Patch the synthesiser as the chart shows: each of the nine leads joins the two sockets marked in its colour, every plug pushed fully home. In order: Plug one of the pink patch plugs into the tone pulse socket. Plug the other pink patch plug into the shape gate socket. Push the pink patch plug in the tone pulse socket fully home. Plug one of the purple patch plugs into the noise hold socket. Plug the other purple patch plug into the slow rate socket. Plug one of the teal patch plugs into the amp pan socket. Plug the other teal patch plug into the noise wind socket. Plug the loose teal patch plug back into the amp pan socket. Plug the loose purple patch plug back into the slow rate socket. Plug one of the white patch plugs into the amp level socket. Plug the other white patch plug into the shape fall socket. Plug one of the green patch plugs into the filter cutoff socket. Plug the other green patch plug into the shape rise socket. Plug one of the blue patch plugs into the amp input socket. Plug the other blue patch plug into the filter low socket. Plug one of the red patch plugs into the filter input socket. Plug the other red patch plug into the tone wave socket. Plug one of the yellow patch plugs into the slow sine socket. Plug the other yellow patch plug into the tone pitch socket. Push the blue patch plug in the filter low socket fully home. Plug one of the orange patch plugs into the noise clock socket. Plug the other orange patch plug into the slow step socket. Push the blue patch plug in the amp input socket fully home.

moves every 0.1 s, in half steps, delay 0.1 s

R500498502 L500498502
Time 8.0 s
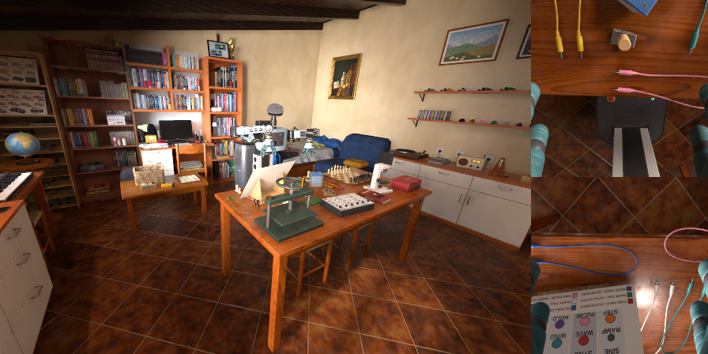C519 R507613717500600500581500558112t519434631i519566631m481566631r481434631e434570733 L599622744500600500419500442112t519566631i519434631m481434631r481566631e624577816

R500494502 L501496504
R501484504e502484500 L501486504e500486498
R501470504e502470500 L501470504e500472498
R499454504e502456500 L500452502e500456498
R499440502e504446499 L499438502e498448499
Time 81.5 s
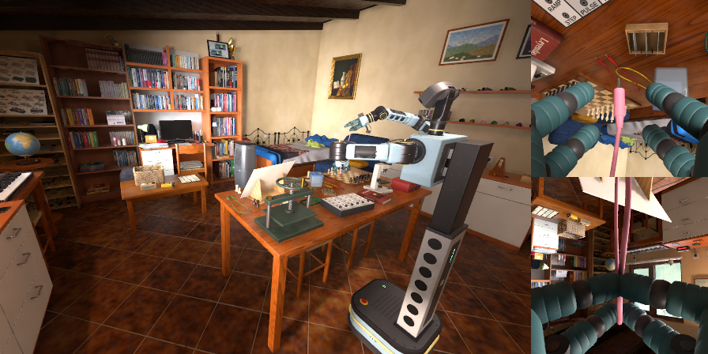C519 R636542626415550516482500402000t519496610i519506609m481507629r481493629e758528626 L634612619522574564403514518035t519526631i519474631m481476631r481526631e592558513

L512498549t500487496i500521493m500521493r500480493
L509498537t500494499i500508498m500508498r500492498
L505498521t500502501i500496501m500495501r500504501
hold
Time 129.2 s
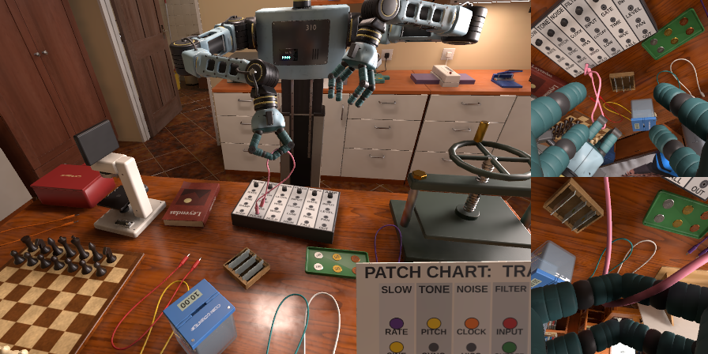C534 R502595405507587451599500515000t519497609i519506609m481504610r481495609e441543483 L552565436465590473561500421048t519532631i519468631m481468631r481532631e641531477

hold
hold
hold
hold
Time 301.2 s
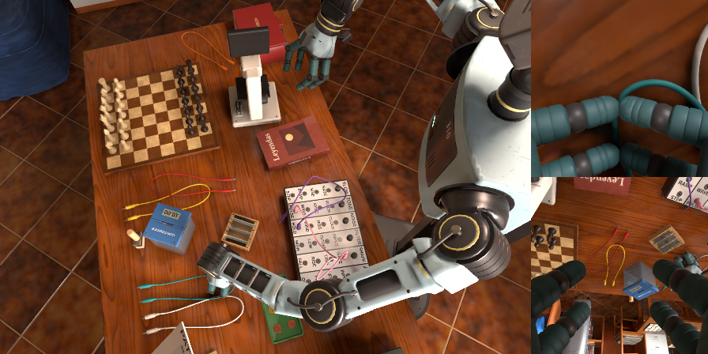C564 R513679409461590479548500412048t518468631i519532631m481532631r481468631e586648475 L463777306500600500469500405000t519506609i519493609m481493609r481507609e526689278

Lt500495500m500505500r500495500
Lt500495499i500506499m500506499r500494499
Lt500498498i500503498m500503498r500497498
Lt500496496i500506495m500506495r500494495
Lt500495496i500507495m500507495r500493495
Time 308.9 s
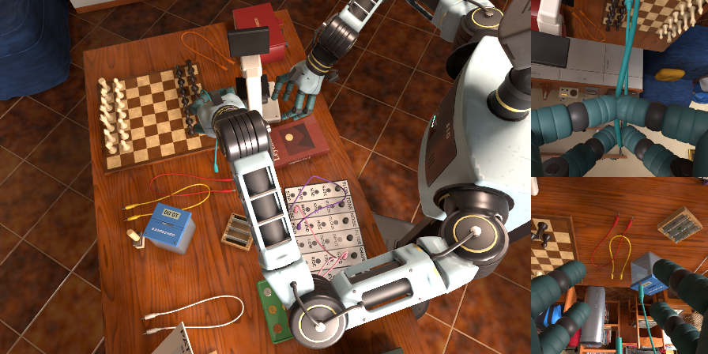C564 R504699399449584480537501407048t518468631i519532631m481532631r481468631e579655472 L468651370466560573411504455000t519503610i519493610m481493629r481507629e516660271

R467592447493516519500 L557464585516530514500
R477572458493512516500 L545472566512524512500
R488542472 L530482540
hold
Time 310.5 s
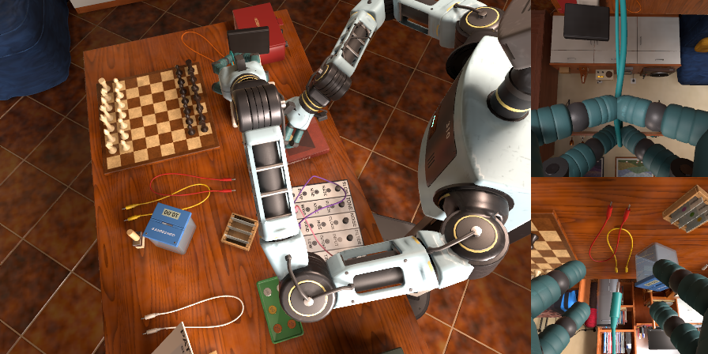C564 R498715390438577482528500404048t518468631i519532631m481532631r481468631e571668465 L478645386476550583404500472000t519504610i519493610m481493629r481507629e513661281

hold
hold
hold
hold
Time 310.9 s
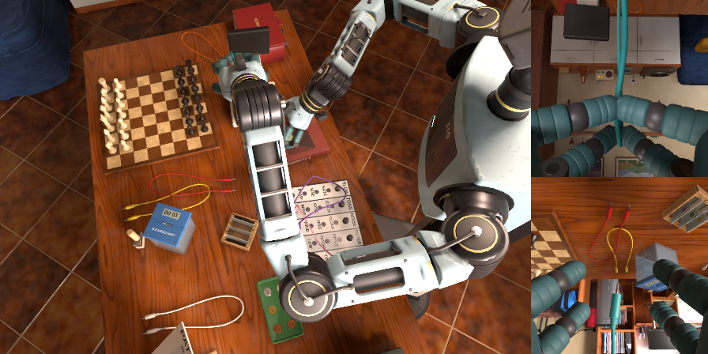C564 R498715390438577482528500404048t518468631i519532631m481532631r481468631e571668465 L478645386476550583404500472000t519504610i519493610m481493629r481507629e513661281

hold
hold
hold
hold
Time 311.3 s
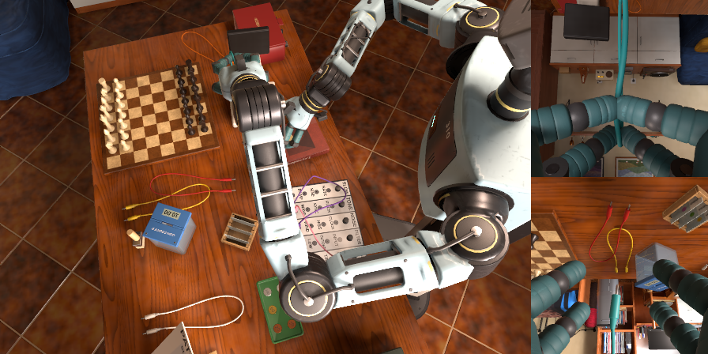C564 R498715390438577482528500404048t518468631i519532631m481532631r481468631e571668465 L478645386476550583404500472000t519504610i519493610m481493629r481507629e513661281

hold
hold
hold
hold
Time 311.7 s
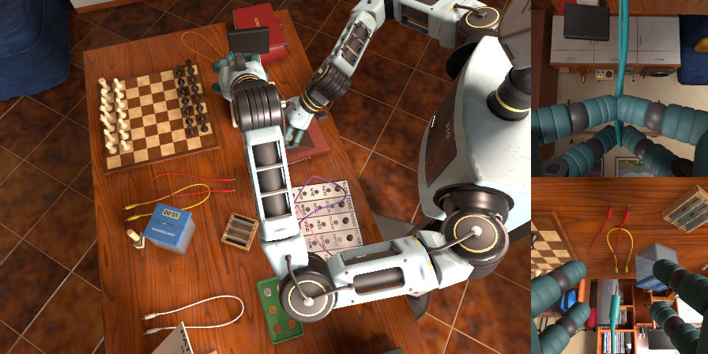C564 R498715390438577482528500404048t518468631i519532631m481532631r481468631e571668465 L478645386476550583404500472000t519504610i519493610m481493629r481507629e513661281

hold
hold
hold
hold
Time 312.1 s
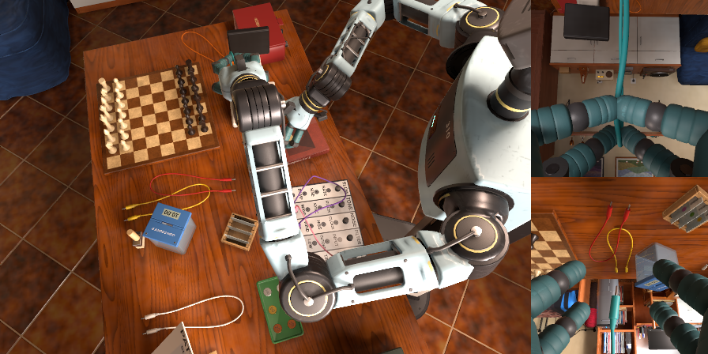C564 R498715390438577482528500404048t518468631i519532631m481532631r481468631e571668465 L478645386476550583404500472000t519504610i519493610m481493629r481507629e513661281

hold
R474488500492502498500t500510500i500490500m500490500r500510500
R447480498486502497500t500507499i500489498m500489498r500511498
R427476496483502496500t500503500i500497500m500497500r500504500
R424480491485500495500t500503500i500496500m500496500r500504500
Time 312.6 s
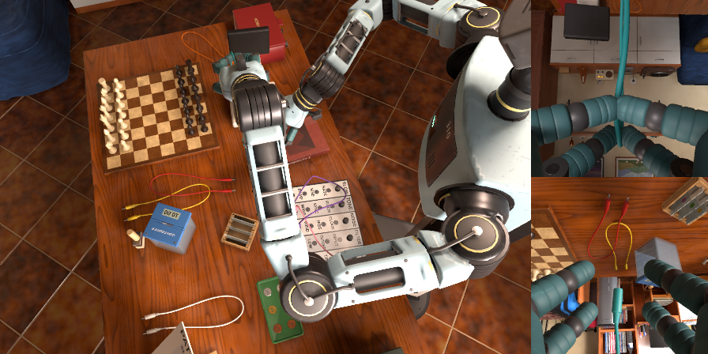C564 R493714389439577479527495404033t518475630i519524630m481524630r481476630e570667464 L479645386476550583404500472000t519504610i519493610m481493629r481507629e513661281

R428486486489500497500t500510498i500485496m500485496r500515496
R433492483t500503501i500497501m500497501r500502501e458490467
R445496482t500507498i500489497m500489497r500512497e464494468
R457496487t500497501i500506502m500505502r500494502
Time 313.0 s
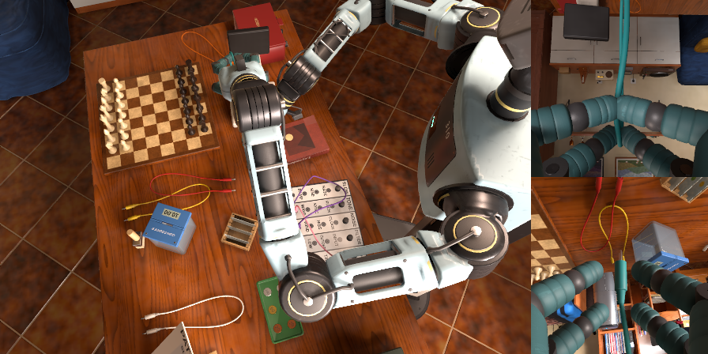C564 R480712387441577475527489404021t518480630i519517630m481517630r481483630e564666459 L478645386476551583404500472000t519504610i519493610m481493629r481507629e513661281

R476498491
R489498497
Ri500503501
hold
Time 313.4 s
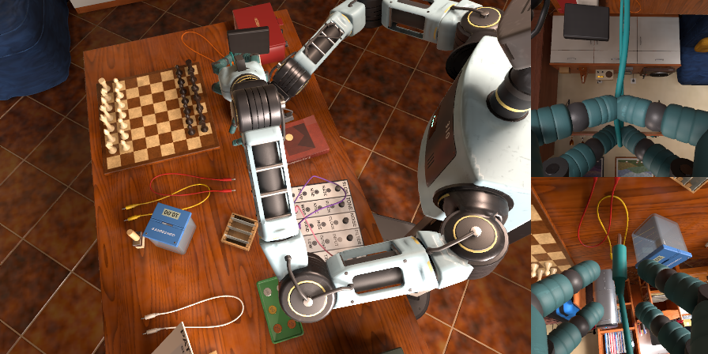C564 R475711386441576474527489404027t518478631i519521631m481521631r481479631e560666456 L478645386476550583404500472000t519504610i519493610m481493629r481507629e513661281

hold
Rm500501500
hold
R502500499
R499500498
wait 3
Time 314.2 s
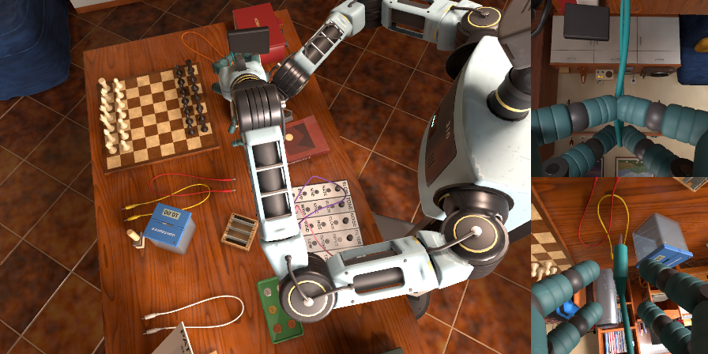C564 R475712386441576475527489404028t518478631i519522631m481522631r481478631e560666456 L478645386476550583404500472000t519504610i519493610m481493629r481507629e513661281

R502498499
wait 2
Rt500504500i500495500m500495500r500505500
R502498499
Rt500504500i500495500r500505500
Rt500504500i500495500m500495500r500505500
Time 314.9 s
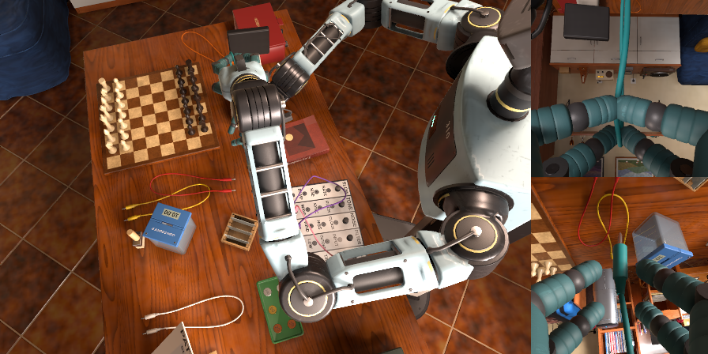C564 R475712385441576475527489404022t518481631i519519631m481519631r481481631e560666455 L478645386476550583404500472000t519504610i519493610m481493629r481507629e513661281

R502500499t500504500i500495500m500495500r500505500
Rt500504500i500495500r500505500
Rt500504500i500495500m500495500r500505500
Rt500504500i500495500m500495500r500505500
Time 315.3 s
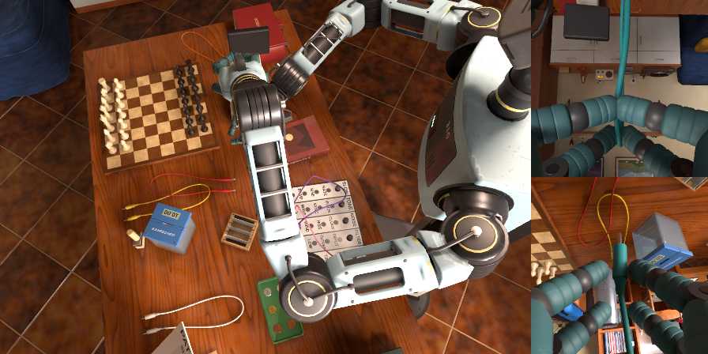C564 R475712385441576475527489404012t518485631i519513631m481514631r481487631e560666455 L478645386476550583404500472000t519504610i519493610m481493629r481507629e513661281

Rt500504500i500495500m500495500r500505500
Rt500499500i500500499m500495500r500505500
Ri500500499m500495500r500505500
Rt500501500i500497499m500499500r500501500
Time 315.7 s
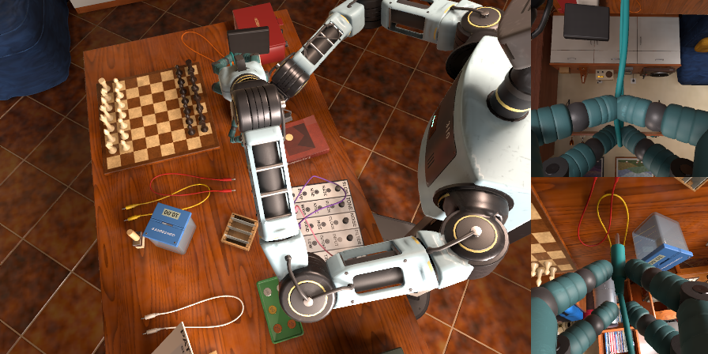C564 R475712385441576475527489404008t518487631i519512632m481508631r481492631e560666455 L478645386476550583404500472000t519504610i519493610m481493629r481507629e513661281

Rt500513495i500481492m500485492r500515492
Rt500523489i500467480m500471480r500529480
Rt500525486i500464475m500467476r500533475
Rt500524486i500464474m500468476
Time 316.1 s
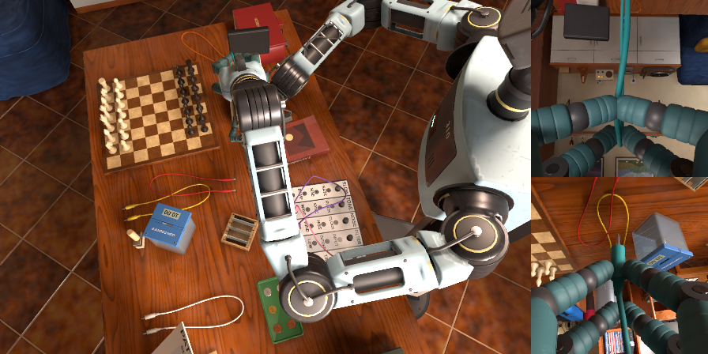C564 R475712385441576475527489404004t518489631i519509631m481505630r481495630e560666455 L478645386476550583404500472000t519504610i519493610m481493629r481507629e513661281

R502498499i500464474r500532475
Rt500514493i500476485m500474483r500526483
hold
Rt500499503i500500502m500498501r500502501
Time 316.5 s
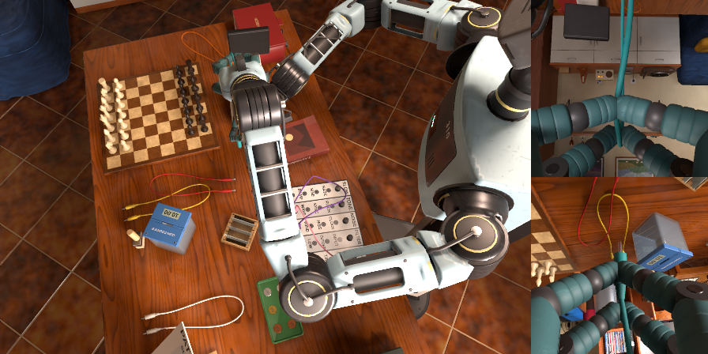C564 R475712385441576475527489404000t518494628i519504629m481505630r481495630e560666455 L478645386476550583404500472000t519504610i519493610m481493629r481507629e513661281

Ri500499502
Rt500501502i500500502m500498501r500501501
Rt500505498i500492497m500490496r500510496
Rt500510495i500484492m500483492r500517492
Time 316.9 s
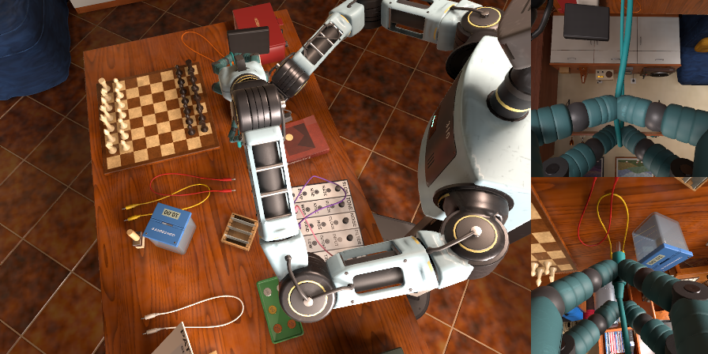C564 R475712385441576475527489404000t518492632i519506632m481507632r481493632e560666455 L478645386476550583404500472000t519504610i519493610m481493629r481507629e513661281

Rt500504498i500493497m500493497r500507497
Rt500505498i500490495m500490495r500510495
Rt500513494i500480488m500479488r500521488
Rt500507496i500487492m500486492r500514492
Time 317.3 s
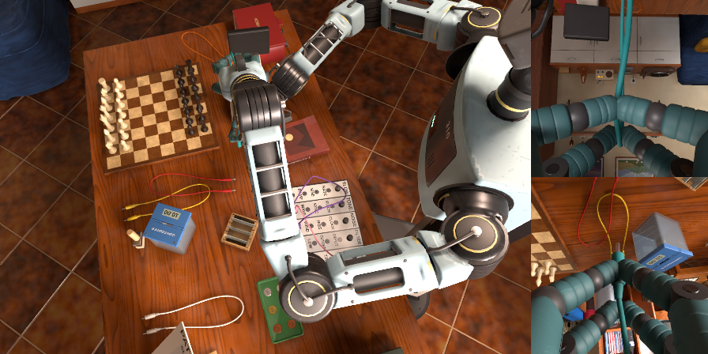C564 R475712385441576475527489404000t518493631i519505632m481506632r481494632e560666455 L478645386476550583404500472000t519504610i519493610m481493629r481507629e513661281

Rt500490500i500507499m500506498r500494498
Rt500478501i500524500m500523500r500477500
Rt500477501i500527501m500526500r500474500
Rt500483500
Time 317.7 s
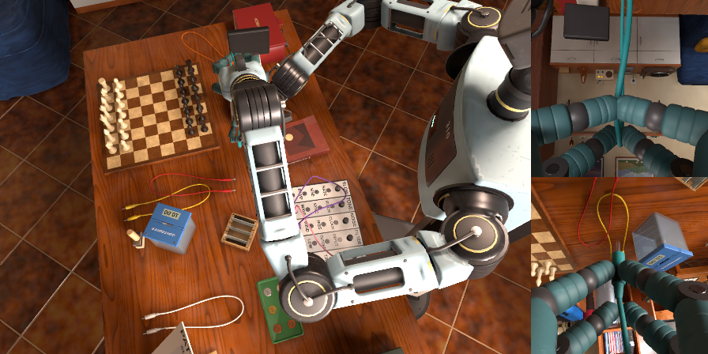C564 R475712385441576475527489404010t518485631i519511631m481511631r481489631e560666455 L478645386476550583404500472000t519504610i519493610m481493629r481507629e513661281

hold
hold
hold
hold
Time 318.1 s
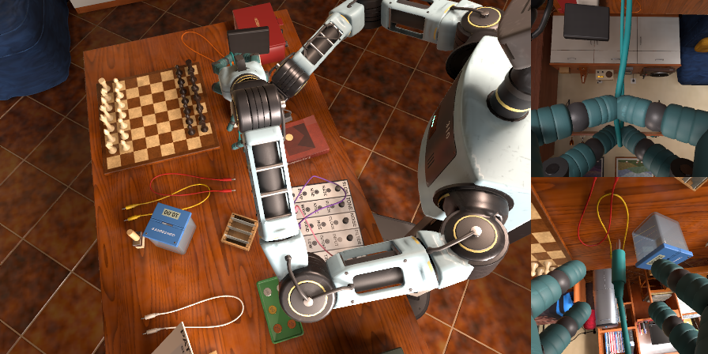C564 R475712385441576475527489404047t518468631i519531631m481532631r481468631e560666455 L478645386476550583404500472000t519504610i519493610m481493629r481507629e513661281

hold
R504498500
R510498501
R529498505504500502500
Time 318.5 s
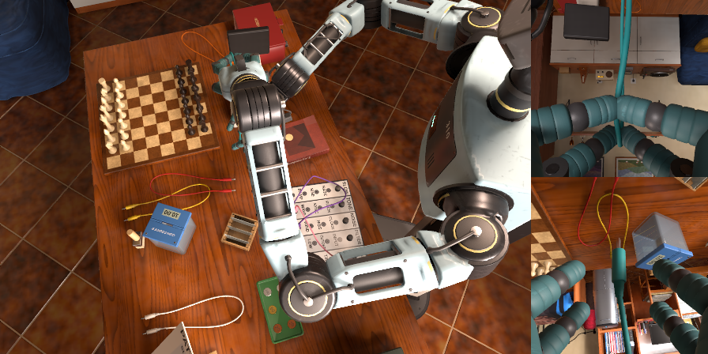C564 R475712385441576475527489404048t518468631i519532631m481532631r481468631e560666455 L478645386476550583404500472000t519504610i519493610m481493629r481507629e513661281

R551498511509500504500
R572498514512500504500
R582498515514500503500
R577498514511500503500
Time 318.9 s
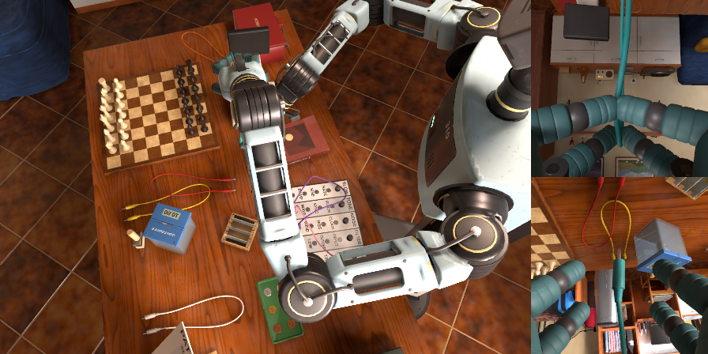C564 R481711387439576478527493404048t518468631i519532631m481532631r481468631e563666459 L478645386476550583404500472000t519504610i519493610m481493629r481507629e513661281

R561500512511498503500
R539500506
hold
hold
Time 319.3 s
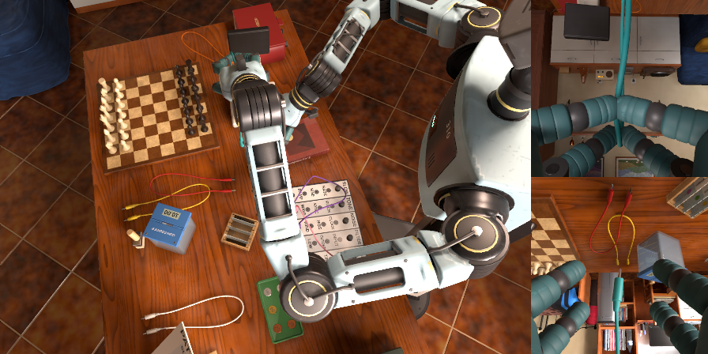C564 R492711389438576482528500404048t518468631i519532631m481532631r481468631e568666463 L479645386476550583404500472000t519504610i519493610m481493629r481507629e513661281

hold
hold
R477498498492502498500t500504500i500496500m500497500r500504500
R453498496483502496500t500510500i500495500m500490500r500510500
R436500492481502495500t500505500i500495500m500494500r500505500
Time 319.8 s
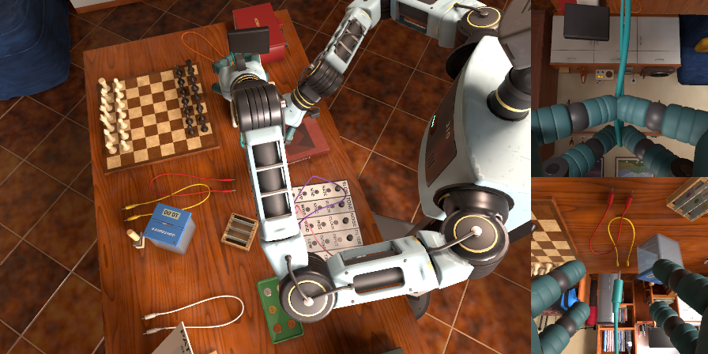C564 R492711389438576481528499404047t518468631i519531631m481532631r481468631e568666463 L478645386476550583404500472000t519504610i519493610m481493629r481507629e513661281

R434498489485500498500t500505500i500494500m500495500r500505500
R437498485t500503500i500494500m500496500r500504500
R442498482t500504499i500494498m500494498r500507498
R452498483t500513496i500481494m500480494r500520494
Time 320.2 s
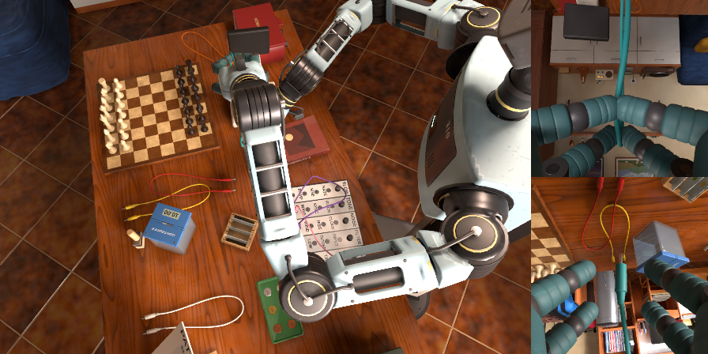C564 R481712387440576475527490404033t518476631i519525631m481525631r481475631e564666459 L478645386476551583404500472000t519504610i519493610m481493629r481507629e513661281

R464498487t500505499i500492498m500493498r500508498
R479496492t500498501i500503501m500504501r500496501
Rm500509503r500490503
Ri500507502
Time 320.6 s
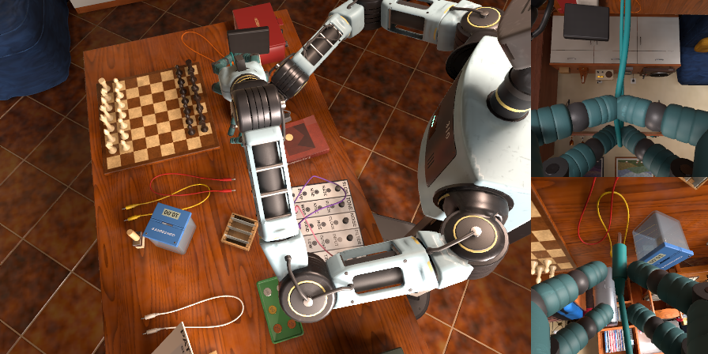C564 R474712385440576475527489404016t518482630i519515629m481515629r481486629e560667455 L478645386476550583404500472000t519504610i519493610m481493629r481507629e513661281

hold
hold
R503500501t500504500i500496500m500496500r500504500
R504500502
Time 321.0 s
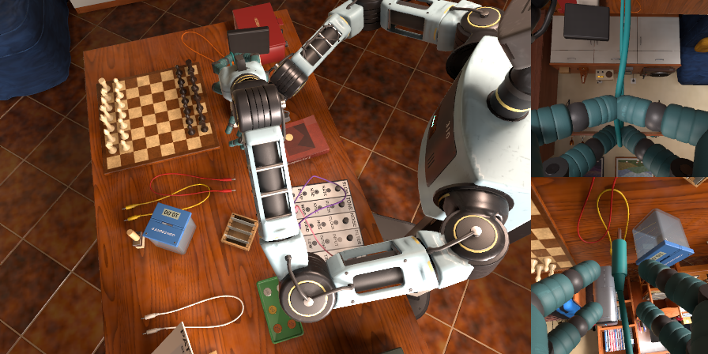C564 R473711385440576475527489404026t518479631i519521631m481521631r481478631e559667455 L478645386476550583404500472000t519504610i519493610m481493629r481507629e513661281

Rt500504500i500496500r500505500
Rt500504500i500496500m500496500r500504500
Rt500504500i500496500m500496500r500504500
Rt500504500i500496500m500496500r500504500
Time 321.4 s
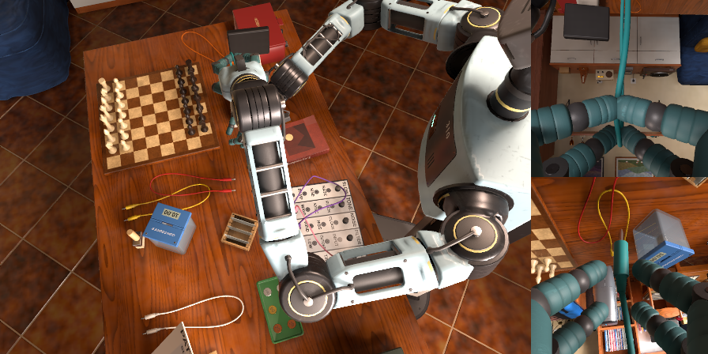C564 R473711385440575475527489404016t518484631i519516631m481516631r481484631e560667455 L478645386476550583404500472000t519504610i519493610m481493629r481507629e513661281

Rt500504500i500496500m500496500r500504500
Rt500504500i500496500m500496500r500504500
Rt500504500i500496500m500496500r500504500
Rt500499500i500501500m500496500r500504500
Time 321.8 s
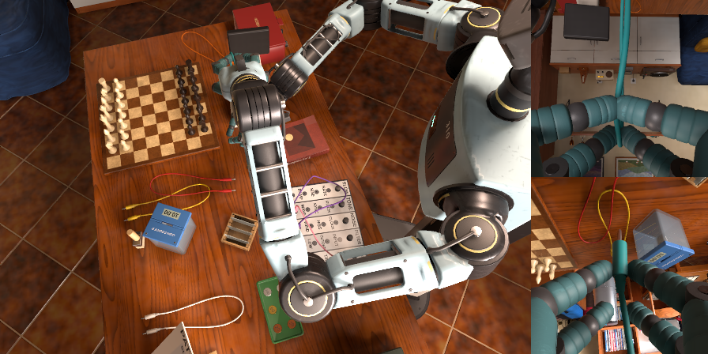C564 R473711385440576475527489404008t518488631i519513631m481512631r481488631e560667455 L478645386476550583404500472000t519504610i519493610m481493629r481507629e513661281

Rm500496500r500499500
R507498500m500496501
R526492505m500496500r500498500
R548486513t500501500i500498500m500499500r500501500e525490529
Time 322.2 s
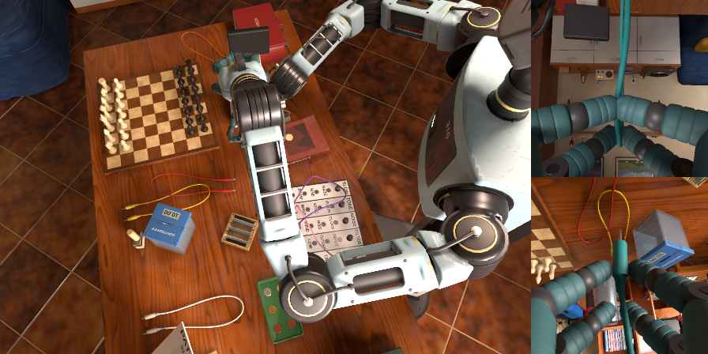C564 R474711385440575475527489404010t518487631i519514631m481507631r481489631e560667455 L478645386476550583404500472000t519504610i519493610m481493629r481507629e513661281

R574478520t500511495i500483492m500485491r500517492e542486545
R591472526t500504500i500495500m500498500r500504500e553484552
R602470529t500499500i500501500r500503501e561482554
R602470529
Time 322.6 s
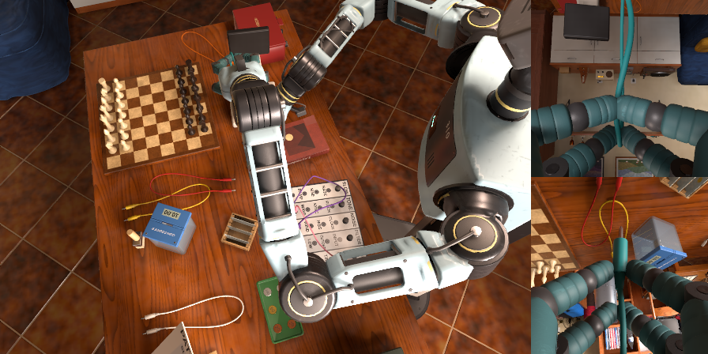C564 R486708389439575475527489404007t518489631i519512631m481505630r481491630e566665461 L478645386476550583404500472000t519504610i519493610m481493629r481507629e513661281

R590474524t500499500r500505500
R570480518t500512495i500482492m500483491r500516491
R544488510t500522489i500468482m500469479r500529480
Rt500527483i500461472m500462468r500537469
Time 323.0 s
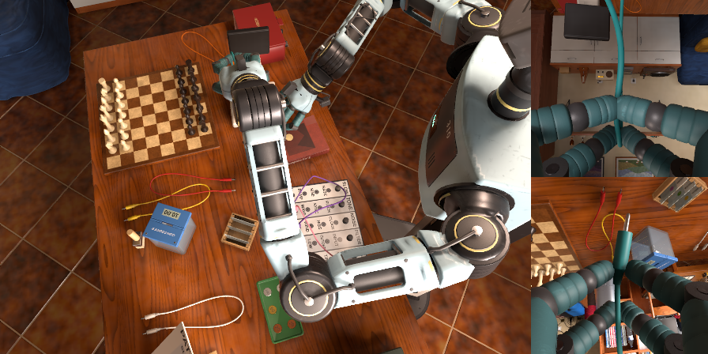C564 R500703393439575475527489404003t518491630i519510630m481505631r481494631e576662469 L479645386476550583404500472000t519504610i519493610m481493629r481507629e513661281

Rt500523486i500466476m500465472r500534474
Rt500517491i500474484m500472480r500526482
Rt500511495i500482491m500480488r500518489
Rt500510496i500483492m500481489r500517490
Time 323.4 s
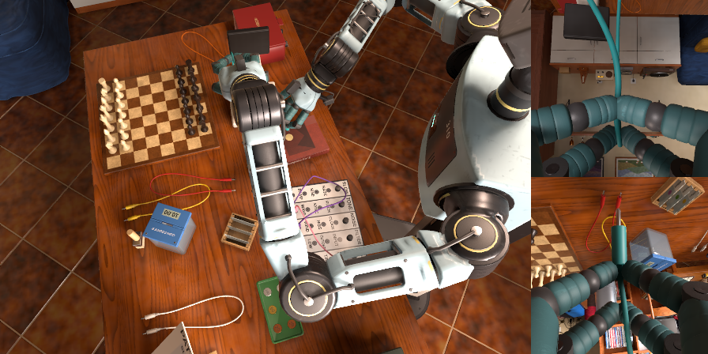C564 R501703393439575475527489404001t518492629i519509630m481504631r481494630e578662470 L478645386476550583404500472000t519504610i519493610m481493629r481507629e513661281

hold
hold
hold
Rt500509496i500484492m500483490r500516491
Rt500499499i500497497m500498496r500503496
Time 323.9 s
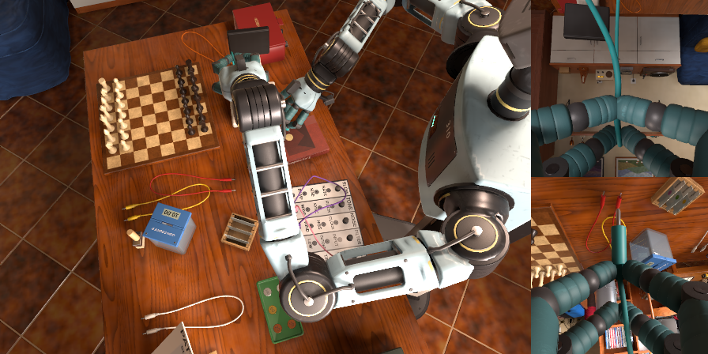C564 R501703393440575475527489404002t518491630i519509630m481504631r481494630e578662470 L478645386476550583404500472000t519504610i519493610m481493629r481507629e513661281

Rt500484501i500514501m500518500r500484500
Rt500478501i500523501m500527501r500475501
Rt500480501i500523502
Rt500490500i500514500
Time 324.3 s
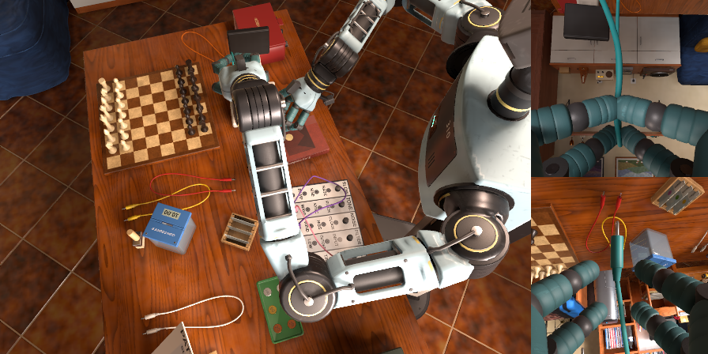C564 R501703393440575475527489404033t518474631i519523631m481522631r481478631e578662470 L478645386476550583404500472000t519504610i519493610m481493629r481507629e513661281

Ri500506500m500507500
hold
hold
hold
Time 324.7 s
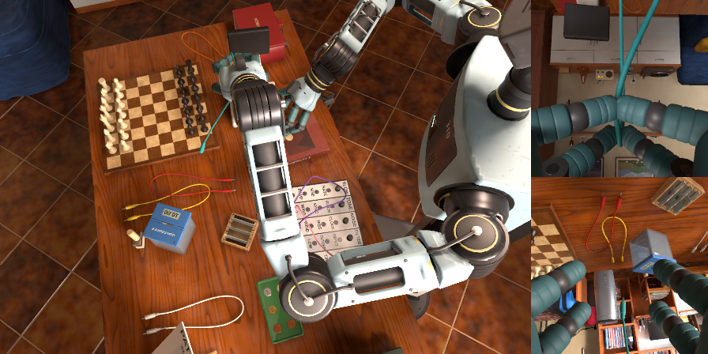C564 R501703393440575475527489404048t518468631i519532631m481532631r481469631e578662470 L478645386476550583404500472000t519504610i519493610m481493629r481507629e513661281

hold
hold
R499502498
R492508495504500500500
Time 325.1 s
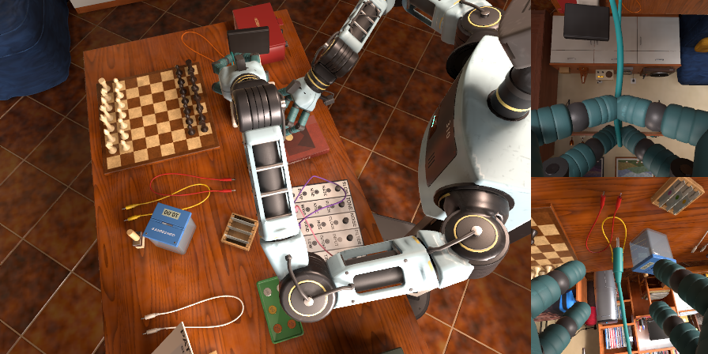C564 R501703393440575475527489404048t518468631i519532631m481532631r481469631e578662470 L478645386476550583404500472000t519504610i519493610m481493629r481507629e513661281

R482518490508500502500
R468530482513500502500
R463538478514500503500
R464536480514500503500
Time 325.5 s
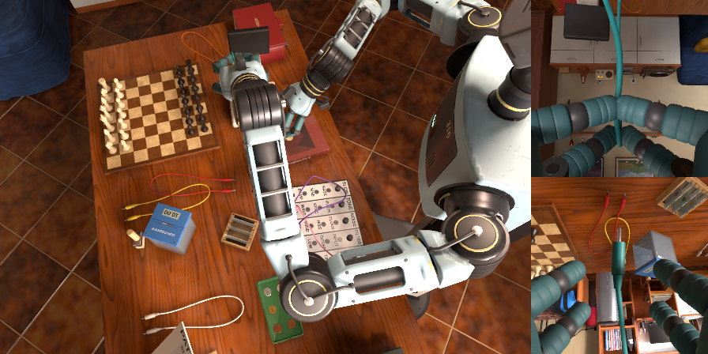C564 R497707392439576478527494404048t518468631i519532631m481532631r481468631e574663468 L479645386476551583404500472000t519504610i519493610m481493629r481507629e513661281

R474526485511500503500
R488512491507500503500
hold
hold
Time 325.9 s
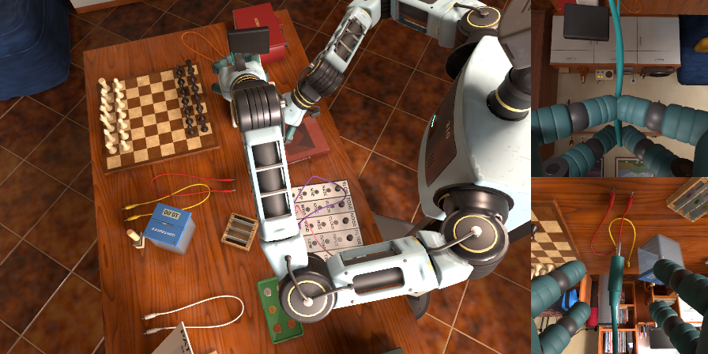C564 R493711389438577482527500404048t518468631i519532631m481532631r481468631e568665463 L478645386476550583404500472000t519504610i519493610m481493629r481507629e513661281

R502500499
hold
hold
hold
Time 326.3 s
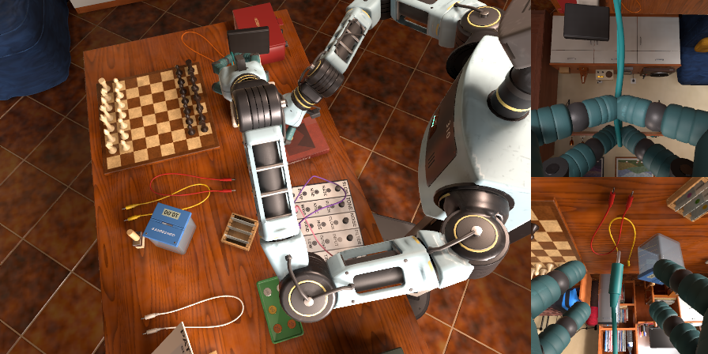C564 R493711389438577482527500404048t518468631i519532631m481532631r481468631e568665463 L478645386476550583404500472000t519504610i519493610m481493629r481507629e513661281

hold
hold
hold
hold
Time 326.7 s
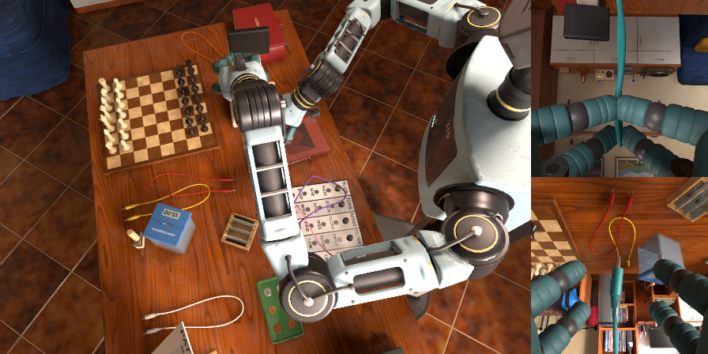C564 R493711389438576482527500404048t518468631i519532631m481532631r481468631e568666463 L478645386476550583404500472000t519504610i519493610m481493629r481507629e513661281

hold
hold
hold
hold
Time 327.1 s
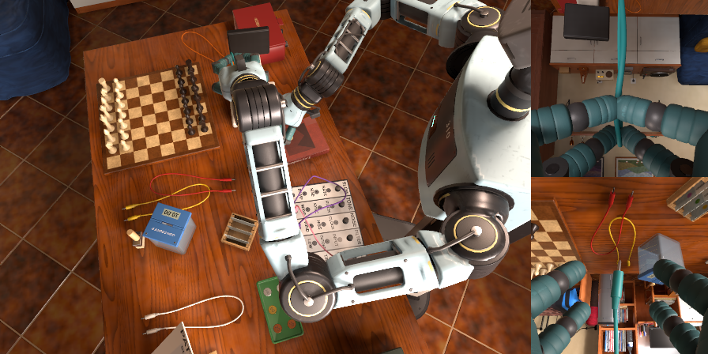C564 R493711389438577482527500404048t518468631i519532631m481532631r481468631e568666463 L478645386476550583404500472000t519504610i519493610m481493629r481507629e513661281

hold
hold
hold
hold
